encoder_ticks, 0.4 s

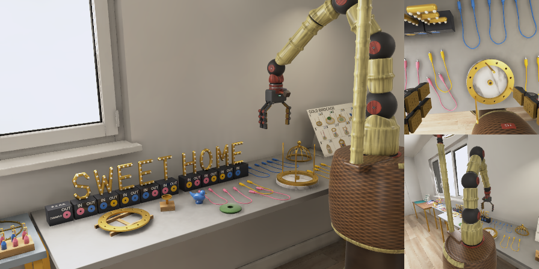R joints -19 4 21 111 0 44 19, 475 152 276, 0 0 -100, 0 -100 0, 132. Torso joints 244. Base. Camera -957 1353 671, 85 -47 -22, -49 -87 -3
1834,2093,2288,3308,2048,2549,2262,132,244,0,0,2048

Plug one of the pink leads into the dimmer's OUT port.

1817,2102,2294,3304,2047,2535,2280,92,244,0,0,2048
